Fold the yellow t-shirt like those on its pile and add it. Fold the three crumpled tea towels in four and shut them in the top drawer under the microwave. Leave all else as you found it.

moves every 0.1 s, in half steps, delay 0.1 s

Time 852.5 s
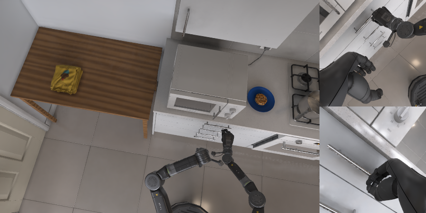C571 R632915344507571570507430571000t517542623i523552625m506549625r490541561l478541555e660868228 L578866285494591458465459416048t515485624i521422626m504422626r487421622l472420609e506842255

R495490415e567474482
R494494416e557482482
R493492428e545486483
R496494455e524492490
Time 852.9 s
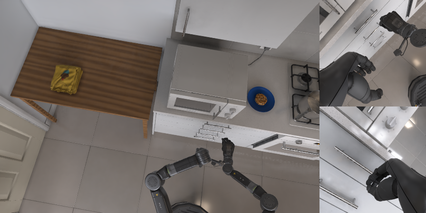C571 R631914327507571570507429571000t517542623i523552625m506549625r490541561l478541555e674863225 L578865285494591458465459416048t515485624i521422626m504422626r487421622l472420609e506842255

R500496480
hold
hold
R500484476497500500500i500499500
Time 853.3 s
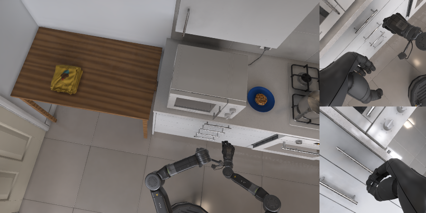C571 R631914324507571570507430571000t517542623i523552625m506549625r490541561l478541555e678861223 L578865285494591458465459416048t515485624i521422626m504422626r487421622l472420609e506842255

R503472452492502501500t500489503i502512503m501514504r500500501l501499501
R504460436489502502500t500467504i503532504m502539505r500500502l501498503e537458483
R504460431487502501500t500450500i502544501m500550501l500499504e536452482
R506458428486504502500t500457497i500540496r500500502l500500504e534452480
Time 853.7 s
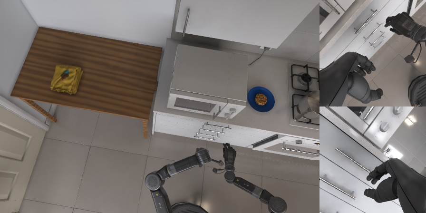C571 R631908314507575566508434574037t517522627i526574629m508574630r490541562l479539557e683857221 L578865285494591458465459416048t515485624i521422626m504422626r487421622l472420609e506842255

R504460426484504501500t499475495i497524495m499523495r500500502l500500502e535456479
R504456426486504502500i498511497e531456478
R505458429486504502500r500500502e529458477
R506460435487502501500t499500500e525460476
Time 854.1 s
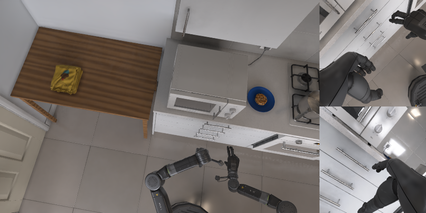C571 R632900299507581558511441580096t516488623i524605624m507606625r490541564l479539559e690847216 L578865285494591458465459416048t515485624i521422626m504422626r487421622l472420609e506842255

R504468444487502501500t501499500e520468480
R502478464
R501492486t499500500
Rt499500500r500499501
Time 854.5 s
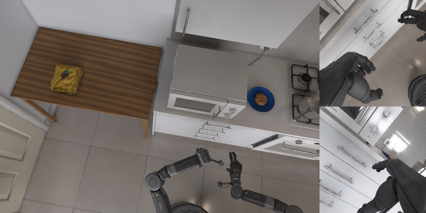C571 R633895289508585553512447584096t516487623i524606624m507607625r490541565l479539559e694841212 L578865285494591458465459416048t515485624i521422626m504422626r487421622l472420609e506842255

hold
hold
hold
hold
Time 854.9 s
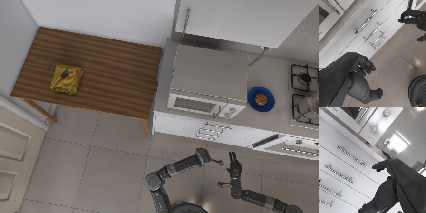C571 R633895289508585552512447584096t515488623i524606624m507607625r490540566l479539559e694841212 L578865285494591458465459416048t515485624i521422626m504422626r487421622l472420609e506842255

hold
hold
hold
hold
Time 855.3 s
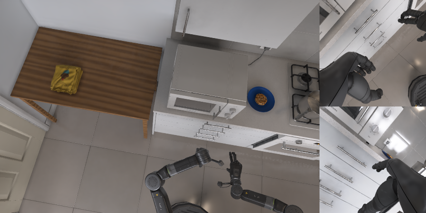C571 R633895289508585552512447584096t515488623i524606624m507607625r490540566l479539559e694841212 L578865285494591458465459416048t515485624i521422626m504422626r487421622l472420609e506842255

hold
hold
hold
hold
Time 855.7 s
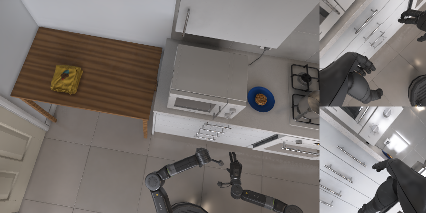C571 R633895289508585552512447584096t515488623i524606624m507607625r490540566l479539559e694841212 L578865285494591458465459416048t515485624i521422626m504422626r487421622l472420609e506842255

done
